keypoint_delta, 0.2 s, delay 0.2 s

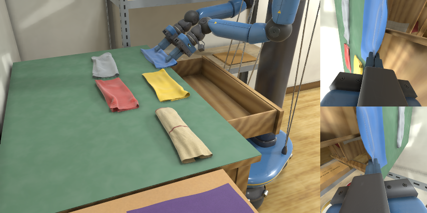R -16 497 1413, -74 62 -27, -58 -79 -21, 3. L 35 498 1274, -74 62 -27, 58 79 21, 6. Base. Camera 1312, -1 50 86, 100 2 0

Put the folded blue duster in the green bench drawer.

R498487499500499500505507502 L498487500500498500504506501 B500500500
